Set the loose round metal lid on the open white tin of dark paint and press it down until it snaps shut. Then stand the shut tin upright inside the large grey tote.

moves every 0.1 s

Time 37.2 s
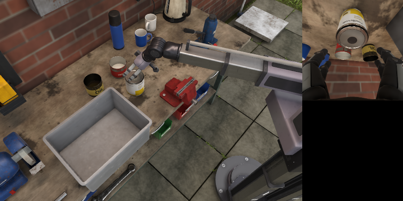C556 R484730455450582527452500412121t519430646i518568647m482568647r482432647e538680431

R502477499509500516500
R502479499507500514500
R501482499506500511500
R500488500504500507500
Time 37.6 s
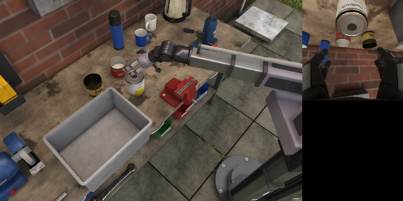C556 R484721455435567536452500412121t519431647i518568647m482568647r482432647e548680426

R500494500502500504500
hold
R500499500
hold
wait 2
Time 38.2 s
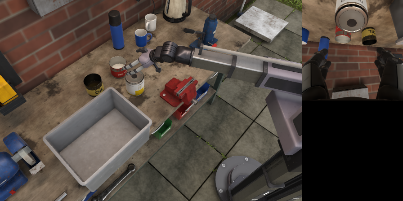C556 R484719455433564537452500412121t519431647i518568647m482568647r482432647e549680425

R500503500e500503500
R500509500e500509500
R500516500e500516500
R500522500e499520500
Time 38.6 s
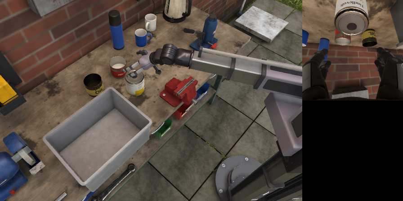C556 R484724455433564537452500412121t519431647i518568647m482568647r482432647e549683425

R500526500e498522501
R500529500e497522501
R500528500e498522501
R500526500e499522500
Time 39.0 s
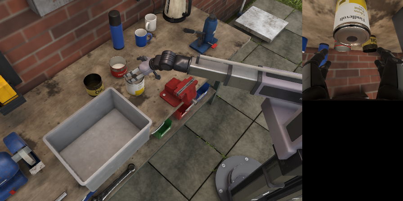C556 R484735455434566536452500412121t519431647i518568647m482568647r482432647e549693426

R500526500e500522500
R500525500e500522500
R500525500e500522500
R500525500e500521500
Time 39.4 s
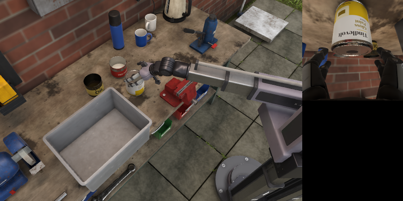C556 R484745455434566536452500412121t519431647i518568647m482568647r482432647e549703426

R500526500e499522500
R500525500e500522500
R500525500e500522500
R500522500e501522499
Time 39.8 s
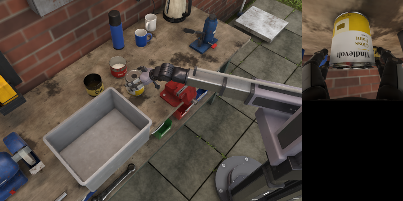C556 R484755455434566536452500412121t519431647i518568647m482568647r482432647e549713426

R500518500e503522498
R501511500e502514499
hold
hold
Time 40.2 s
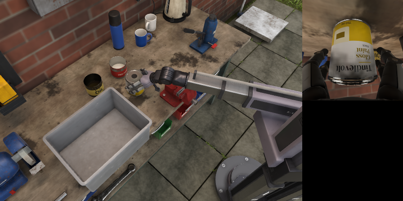C556 R484759455433564537452500412121t519431647i518568647m482568647r482432647e550719425

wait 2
Rt500502500i500499500m500499500r500501500
Rt500508500i500493500m500493500r500507500
Rt500512500i500489500m500489500r500511500
Rt500510500i500489500m500489500r500511500
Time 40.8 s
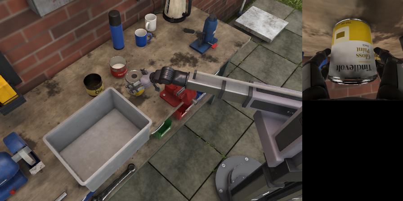C556 R484759455433564537452500412102t519441647i518560647m482559647r482440647e550719425

Rt500507500i500489500m500489500r500511500
Rt500497501i500497501m500496501r500504501
Rt500509502i500480501m500480501r500520501
R500500500t500521502i500464499m500464499r500536499
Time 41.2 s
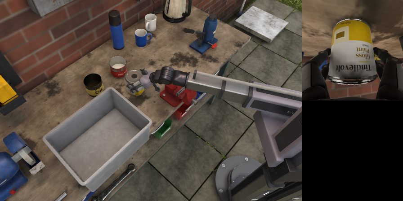C556 R484759455433564537452500412099t519442648i518557647m482556647r482442647e549719425

Rt500527500i500458496m500458496r500544496
hold
Rm500460496
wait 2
R500499500
R500496500e501496500
R500490500e501490500
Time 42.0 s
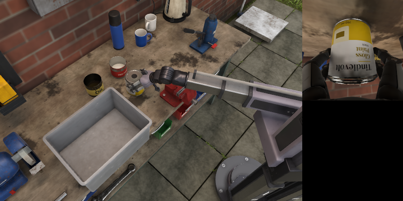C556 R484758455433565537452500412097t519442648i518556647m482555647r482443647e549719425

R500482500e501484500
R501476500e502480499
R502470499e504478498
R502467499m500463496r500539496e506478497
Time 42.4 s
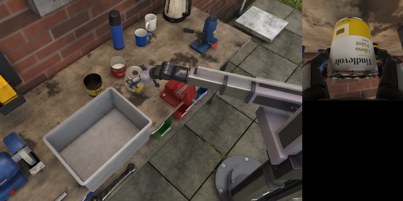C556 R484748455432563537452500412097t519442648i518556647m482553647r482445647e550711425

R502470499e504478498
R501471499e502478499
R501473500e501478499
R501472499e501479499
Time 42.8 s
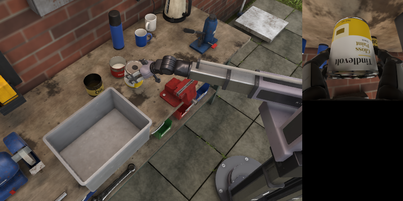C556 R484738455432563538452500412097t519442648i518556647m482553647r482445647e550700425

R501473499e501479499
R501473499e501478499
R501473500e501478500
R501472500e502478499
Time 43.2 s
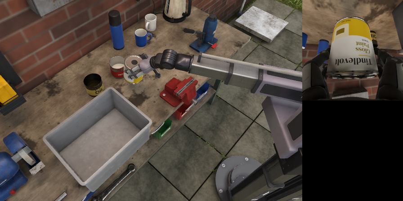C556 R484728455432562538452500412097t519442648i518556647m482553647r482445647e550690425

R502472500e502478499
R502474499e501478499
R501473499e501479499
R501473499e501478499
